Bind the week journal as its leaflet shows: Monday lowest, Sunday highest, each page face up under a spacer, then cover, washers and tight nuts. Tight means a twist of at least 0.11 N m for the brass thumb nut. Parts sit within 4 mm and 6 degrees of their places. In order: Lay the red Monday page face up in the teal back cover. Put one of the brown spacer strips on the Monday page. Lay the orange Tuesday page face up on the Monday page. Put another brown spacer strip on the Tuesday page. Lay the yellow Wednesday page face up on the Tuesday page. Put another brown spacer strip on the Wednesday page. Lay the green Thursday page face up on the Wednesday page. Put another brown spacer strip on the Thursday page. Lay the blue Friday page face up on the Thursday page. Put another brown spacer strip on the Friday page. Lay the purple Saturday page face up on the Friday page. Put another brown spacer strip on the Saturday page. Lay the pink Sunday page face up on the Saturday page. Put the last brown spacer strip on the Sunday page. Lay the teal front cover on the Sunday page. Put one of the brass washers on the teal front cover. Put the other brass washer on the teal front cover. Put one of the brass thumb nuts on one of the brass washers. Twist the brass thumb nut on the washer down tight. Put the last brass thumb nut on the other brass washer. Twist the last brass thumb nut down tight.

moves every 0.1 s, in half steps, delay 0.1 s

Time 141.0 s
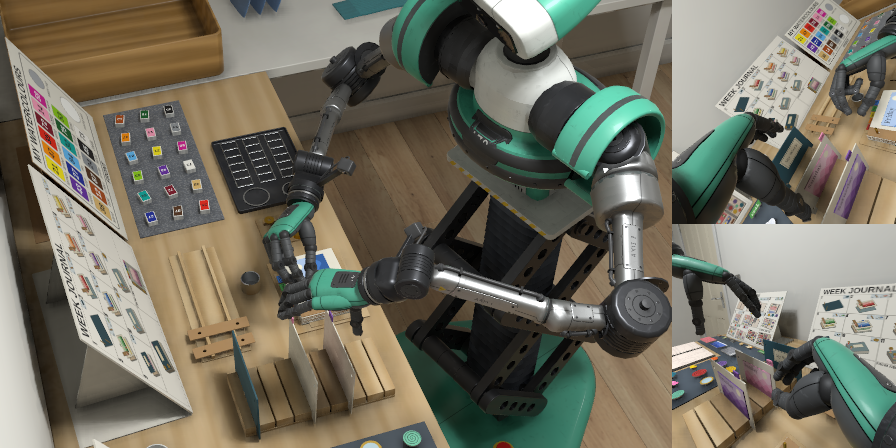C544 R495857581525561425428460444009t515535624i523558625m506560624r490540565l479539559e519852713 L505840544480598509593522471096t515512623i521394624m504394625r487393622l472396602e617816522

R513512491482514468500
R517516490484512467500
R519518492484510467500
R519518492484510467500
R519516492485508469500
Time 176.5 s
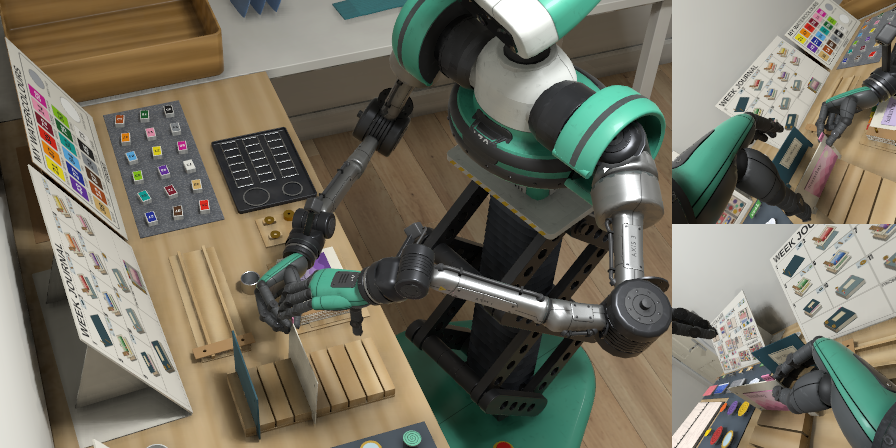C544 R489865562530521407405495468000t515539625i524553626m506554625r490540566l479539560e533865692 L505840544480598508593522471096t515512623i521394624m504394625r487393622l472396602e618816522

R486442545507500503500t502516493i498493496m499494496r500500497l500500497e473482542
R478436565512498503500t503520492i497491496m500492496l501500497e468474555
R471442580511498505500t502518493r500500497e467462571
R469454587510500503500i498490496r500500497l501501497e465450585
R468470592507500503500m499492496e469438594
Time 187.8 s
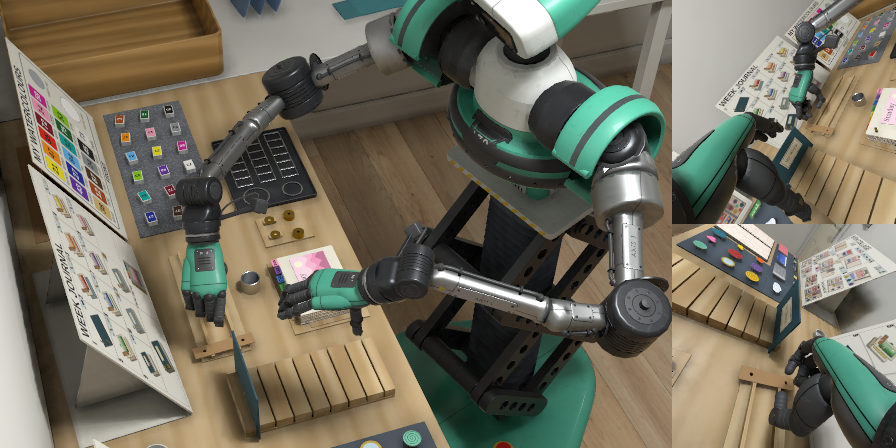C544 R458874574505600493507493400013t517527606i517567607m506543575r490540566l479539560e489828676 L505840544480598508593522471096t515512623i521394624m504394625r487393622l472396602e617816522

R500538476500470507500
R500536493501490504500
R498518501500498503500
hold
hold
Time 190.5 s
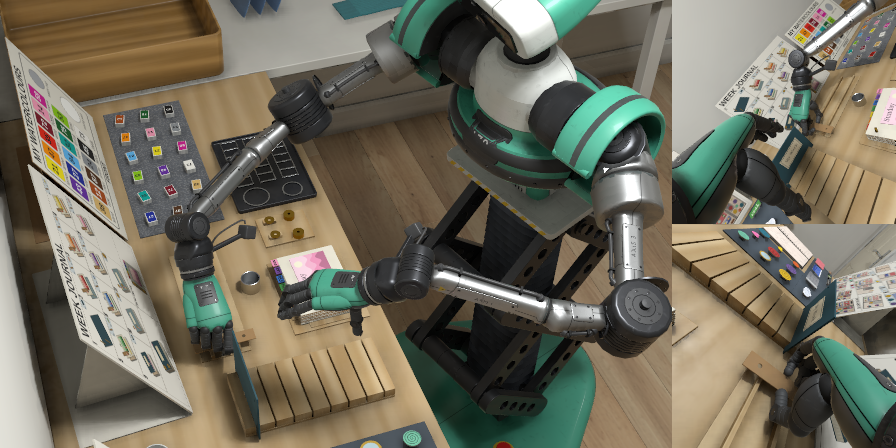C544 R458884568499600495535496406009t518530606i518564608m506543569r490540561l479540555e492829660 L505840544480598509593522471096t515512623i521394624m504394625r487393622l472396602e618816522

R569458534500502500500m500500497r500501498l500501498e485500578
R583474539e493506579
R591488540500502497500e500508574
R592496542500502497500m500501499r500501499l500501499
R592498542500502497500
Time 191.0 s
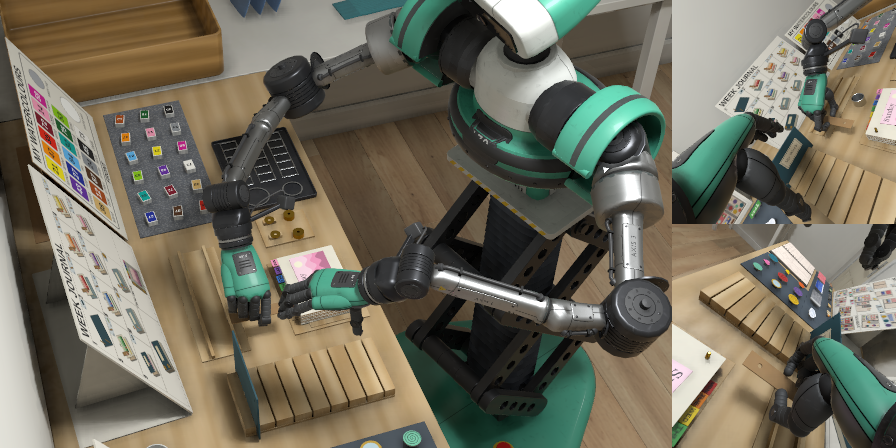C544 R476875576499600495534496406009t518530606i518564608m506543565r490541559l478541553e490830680 L505840544480598509593522471096t515512623i521394624m504394625r487393622l472396602e618816522

R591498540500502497500
R584502538502502499500
R572506532
R552514524
R533518515
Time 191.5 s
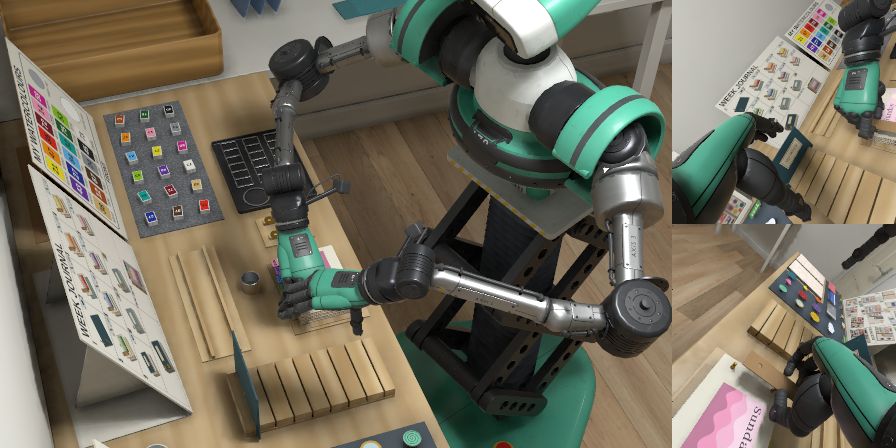C544 R499875586499600495532496405009t518530606i518564608m506544565r490542558l478541552e492831694 L505839544479597509593522471096t515512623i521394624m504394625r487393622l472396602e618816522

R515512507
R506504501
hold
R500500500
hold
R500502500498498501500
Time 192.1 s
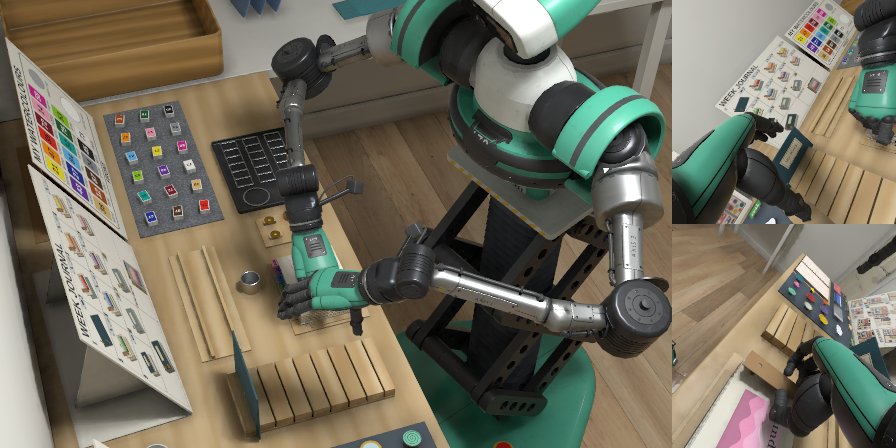C544 R504878588500600496532496405009t518530606i518564608m506544565r490542558l478541552e493832696 L505840544480598508593522471096t515512623i521394624m504394625r487393622l472396602e618816522

R499504498495494504500
R499506498496494505500
R500508500498494504500
R500510500
R500510500
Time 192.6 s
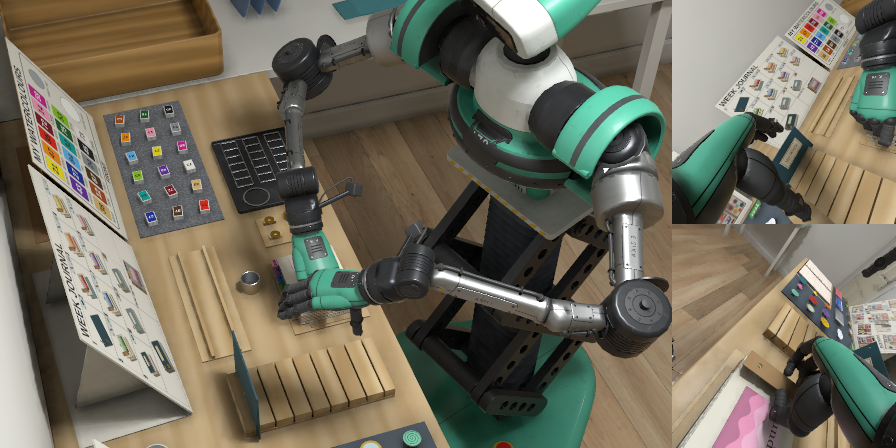C544 R504880588497600493536495407009t518530606i518564608m506544565r490542558l478541552e493832696 L505840544480598508593522471096t515512623i521394624m504394625r487393622l472396602e618816522

R500506500
R500502500498500501500
hold
hold
R501506502499500498500
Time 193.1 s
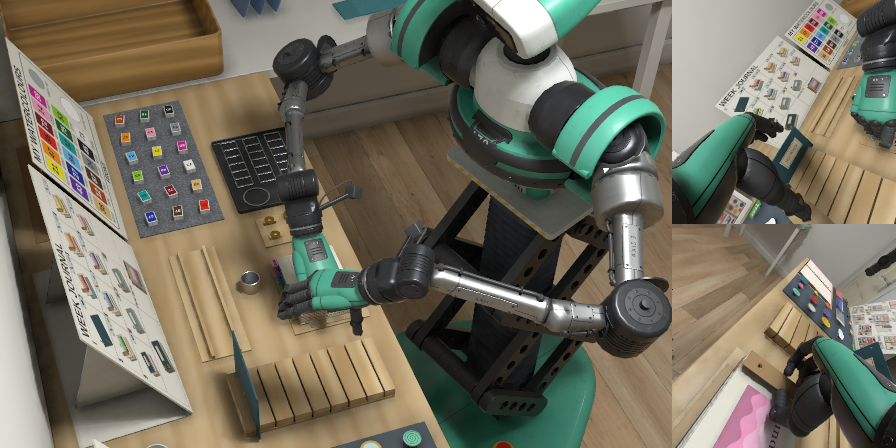C544 R504881588497600493537494407009t518530606i518564608m506544565r490542558l478541552e493833696 L505840544480598508593522471096t515512623i521394624m504394625r487393622l472396602e618816522

R501514502496500498500
R500512500
hold
R500500500
hold
Rt499502499i500497499
Rt500501500i500499500
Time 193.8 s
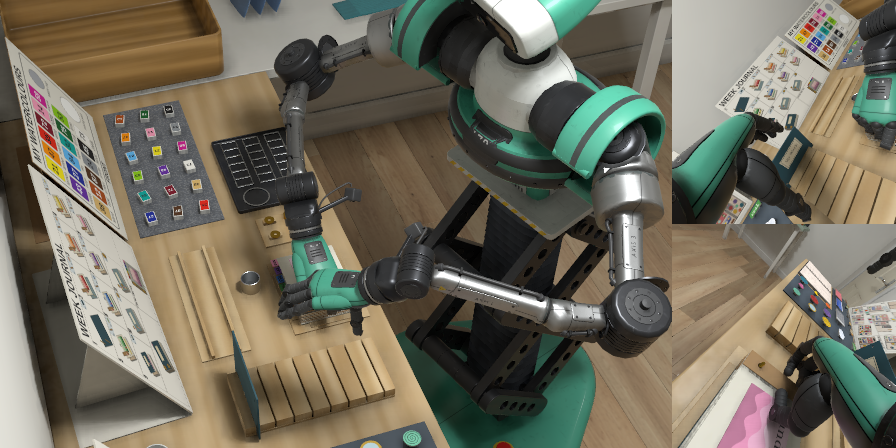C544 R504883588497600491537493407009t518530606i518564608m506544565r490542558l478541552e494834697 L505840544479598508593522471096t515512623i521394624m504394625r487393622l472396602e618816522

R500498500t500499500i500501500
Rt500498500
R500494500t500497501i500502500
R500476500t499495500i499505500m500500502r500500502l500500502
R498454501m500499505r500499504l501498503
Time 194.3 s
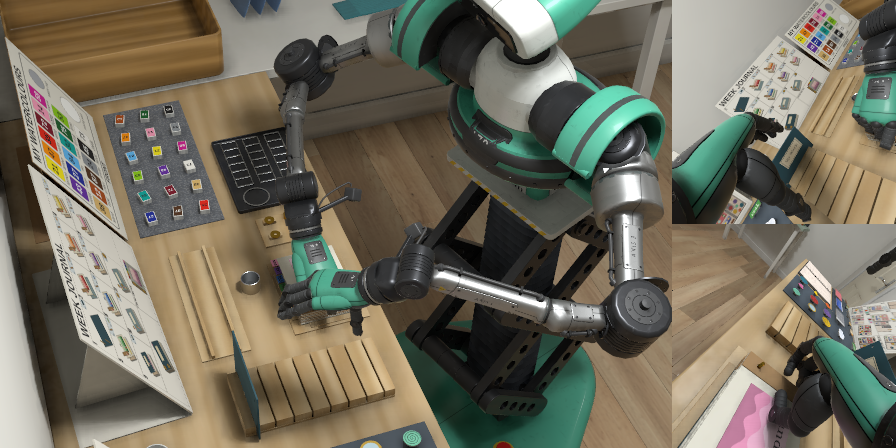C544 R504882588498600491537493407011t518528606i518565608m506544565r490542558l478541552e494834697 L505840544480598508593522471096t515512623i521394624m504394625r487393622l472396602e618816522

R495436511m500500506l500499503
R494428519m500500506r500500504l501498503e486464518
R492438526m500500504r499501503l500498503
R491456529m500500503r500500502l501499503
R494478519r500500502l500500502
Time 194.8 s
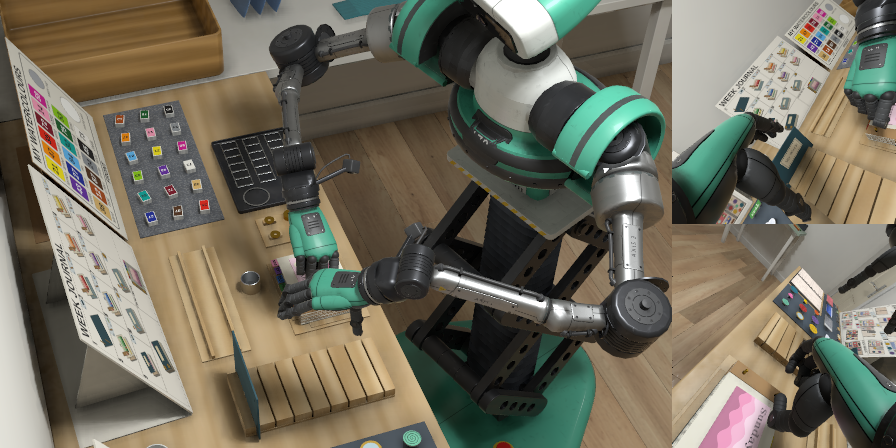C544 R502867592497600491537492407017t517524606i517569608m506544572r490541563l479539557e491827701 L505839544479598509593522471096t515512623i521394624m504394625r487393622l472396602e618816522

Rm500500501
Rl500500501
Rr500499501
hold
Rt500498505i500504506m500500505
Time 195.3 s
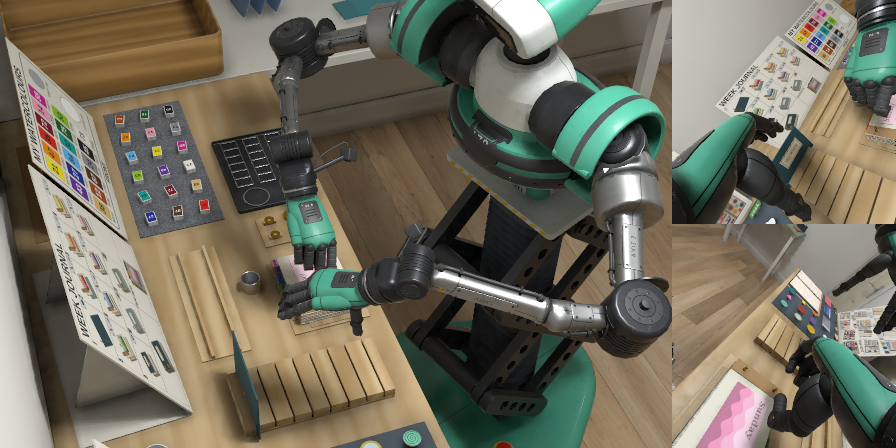C544 R502864594497600491537493407017t517524606i517570608m506544574r490541566l479539559e491825703 L505840544480598509593522471096t515512623i521394624m504394625r487393622l472396602e618816522

Rt501489514i501515515m499502521
Rt502477518i504528517m498523542
Rt498470512i506530509m500555544
Rt498475504i505517502m501553529
Rt497487499i504507499m502537510
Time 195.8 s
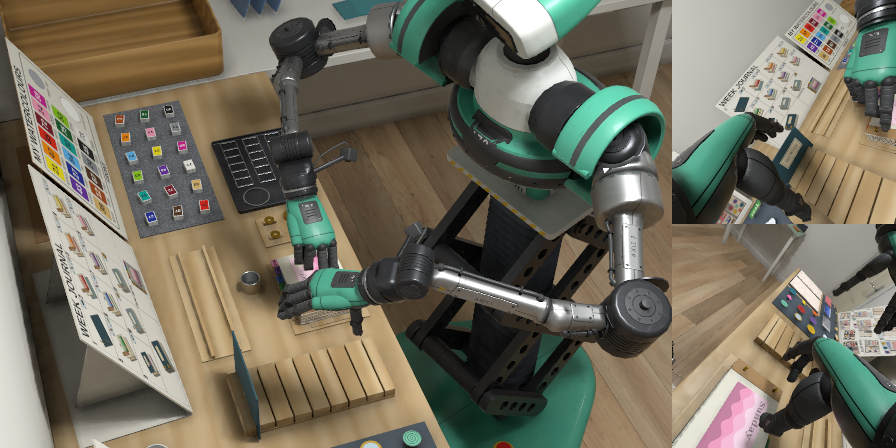C544 R502864594497600491537493407063t518502624i520598626m504564616r490540566l479539559e491825703 L505840544480598508593522471096t515512623i521394624m504394625r487393622l472396602e618816522

Rt499494498i502503499m501518500
Rt499498499
hold
hold
hold
R489494495495506496500t500506501i501500500m500498500
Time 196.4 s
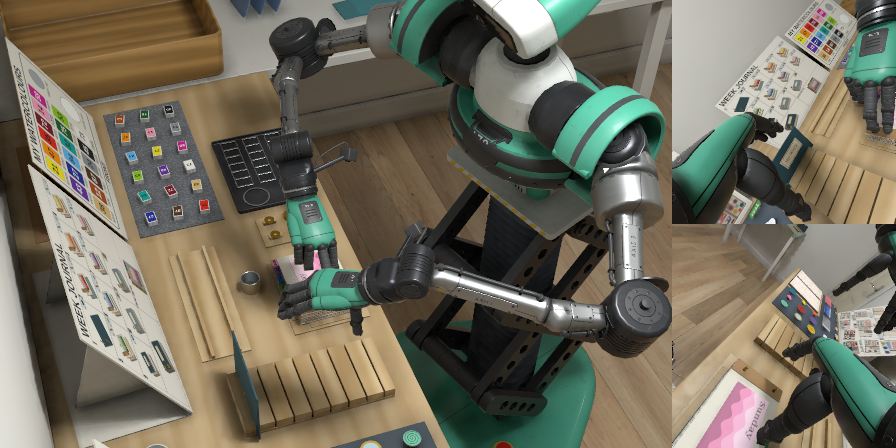C544 R502864594497600491537493407096t515488623i524603625m506606625r490540566l479539559e491825703 L505840544480598508593522471096t515512623i521394624m504394625r487393622l472396602e618816522

R479490491488516494500t500513501i500494500m500492500
R469488485483526493500t500517501i500490500m500487500
R462484481480530492500t500514500i500491499m500487500
R458484479479532491500t500514500i500491499m500488500
R458484479476534490500t500514500i500489500m500488500
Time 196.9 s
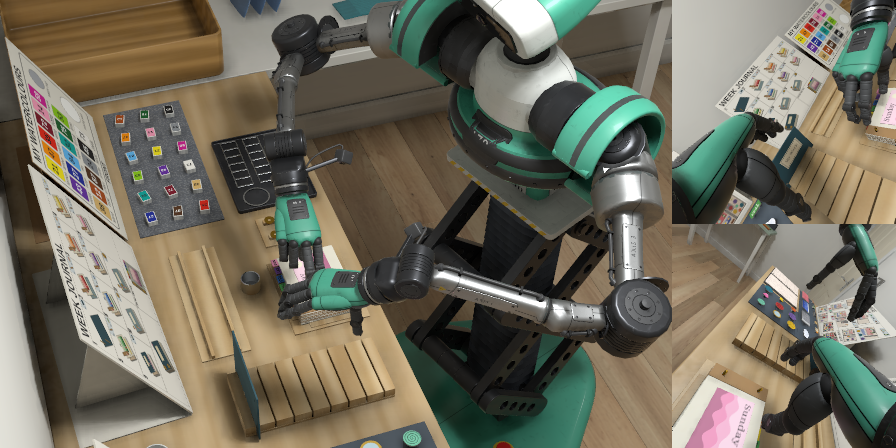C544 R496862590500598480520480404074t515504624i524593626m506594625r490540566l479539559e492825706 L505840544480598508593522471096t515512623i521394624m504394625r487393622l472396602e618816522

R458484479476536490500t500514500i500487500m500488500
R458482479476536490500t500511500i500487500m500488500
R459484478476534490500t500509500i500488500m500488500
R459484478474534492500t500508500i500488500m500488500
R458486479475534493500t500508500i500488500m500488500
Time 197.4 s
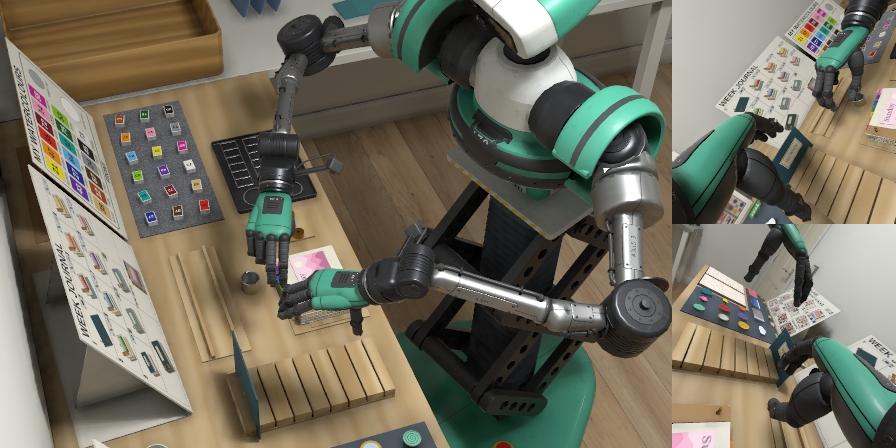C544 R484857584500591459487459410038t515522624i524575625m506576625r490540566l479539559e495828709 L505840544480598508593522471096t515512623i521394624m504394625r487393622l472396602e618816522

R460486479477534492500t500508500i500489500m500488500
R461484477476536490500t500501500i500499500m500499500
R461484477476536490500t500506499i499497499m500497499r500500498l500501498
R459486478477536492500t500502500i500497500m500497500r499500500l500501500
R459486478479536491500t500503500i500496500r500500501l500500501
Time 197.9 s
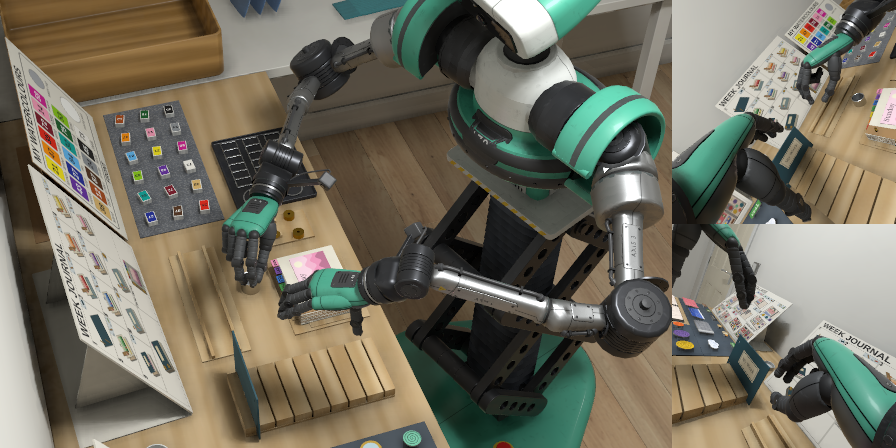C544 R473852577491580440457443430018t515530624i524564625m506565625r490540565l479539559e503842705 L505840544480598508593522471096t515512623i521394624m504394625r487393622l472396602e618816522

R462490478476534488500t500499500i501500500m500499500r500500501
R465494479477532485500t500506499i500497499m500498499r500500498l501500499
R473502480478524476500t500499500i500499500m500499500r500501500l501500500
R483510483478514469500t500503499i499497499m500497499r500500499l500500499
R492516486478504466500t500504499i499498499m500497499r500500497l500500497
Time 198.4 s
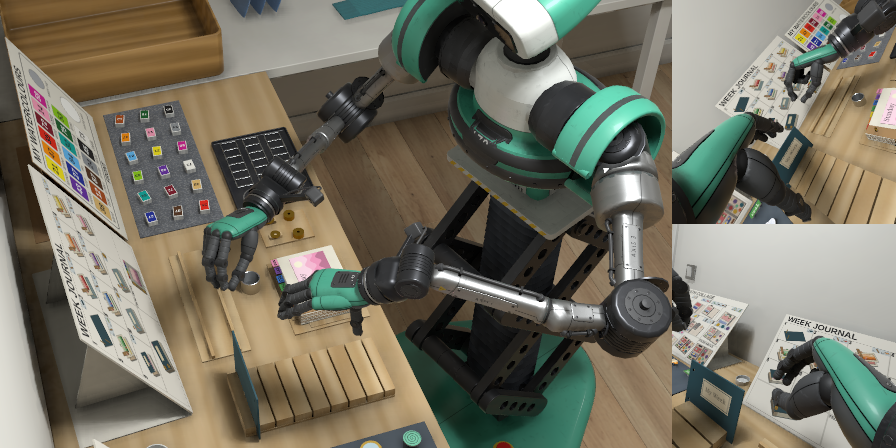C544 R463849571483569429435438456010t515535624i524560625m506560625r490540565l479539559e516858691 L505840544480598508593522471096t515512623i521394624m504394625r487393622l472396602e617816522

R499522491481498464500r500500497l501500497
R500524493480496462500i500499500r500500497
R501524492480496462500r500500497l501501498
R500524490480496462500t500495502i501503502m500503502r500501503l500500502
R500522490480496462500l500500502
